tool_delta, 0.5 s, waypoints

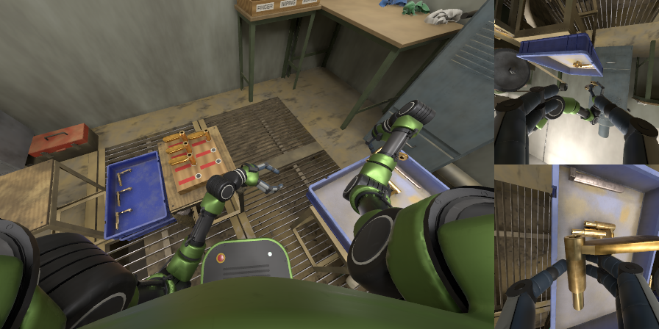R 619 634 460, 29 93 -23, 55 -36 -76, 21, tips 0 -20 144, 12 19 146, -12 18 146. L 118 591 298, 94 35 1, -3 3 100, 52, tips 0 35 146, 12 -34 146, -12 -34 147. Base. Head -4 58. Camera 1284, 0 85 53, 100 0 0

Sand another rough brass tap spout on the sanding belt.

R500500499500500500485t500513496i500487495m500488495 L500501501500500500501t500500500i500500500m500500500 B497504491 E500500
